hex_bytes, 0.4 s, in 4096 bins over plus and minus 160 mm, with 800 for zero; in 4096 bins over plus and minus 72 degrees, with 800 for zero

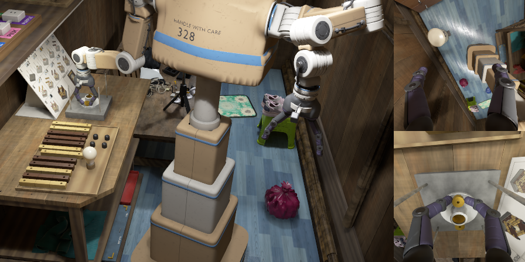R -437 1047 1672, 0 100 0, -99 0 14, 23, tips 0 -22 145, 0 17 146. L 303 646 893, 0 100 0, -92 0 40, 126, tips 0 75 146, 0 -74 147. Base. Camera 1113, 4 57 82, 100 -7 0

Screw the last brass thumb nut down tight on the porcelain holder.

8037F47FE7FF7FE42BD048007EB8048008198107FB7FF7FF800800800000800800800800800800800800800
